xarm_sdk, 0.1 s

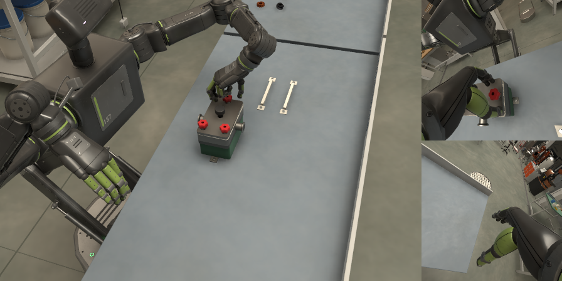R 379 -355 356, 0 0 -100, 100 0 0, 96, tips 15 -12 123, 21 106 124, 4 106 125, -13 107 122, -28 104 102. L 368 221 138, -1 1 -100, 86 51 0, 60, tips 15 -9 124, 24 -84 126, 6 -85 125, -10 -41 65, -22 -40 58. Base. Camera 915 -759 1092, -38 59 -72, 88 48 -7
right.set_servo_cartesian([378.5, -355.4, 355.5, -179.9, 0.0, 90.0])
right.set_gripper_position(850)
right.move_thumb(15.0, -12.0, 123.1)
right.move_index(21.1, 105.6, 124.2)
right.move_middle(4.0, 106.3, 125.3)
right.move_ring(-12.5, 106.7, 121.6)
right.move_little(-28.1, 104.4, 102.2)
left.set_servo_cartesian([368.0, 220.8, 138.4, -179.9, -0.6, 120.8])
left.set_gripper_position(534)
left.move_thumb(15.0, -9.4, 124.3)
left.move_index(23.7, -84.4, 125.7)
left.move_middle(6.0, -84.9, 125.1)
left.move_ring(-9.9, -40.5, 64.9)
left.move_little(-21.7, -39.6, 58.3)
base.move(0.0, 0.0, 0.0)

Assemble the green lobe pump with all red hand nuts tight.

right.move_thumb(14.9, -12.0, 123.1)
left.set_servo_cartesian([368.0, 220.6, 146.5, -179.9, -0.6, 120.8])
left.set_gripper_position(531)
left.move_thumb(15.5, -9.0, 124.6)
left.move_middle(5.9, -84.9, 125.3)
left.move_ring(-9.9, -40.6, 65.1)
left.move_little(-20.9, -39.7, 58.9)
base.move(0.1, -0.1, 0.0)
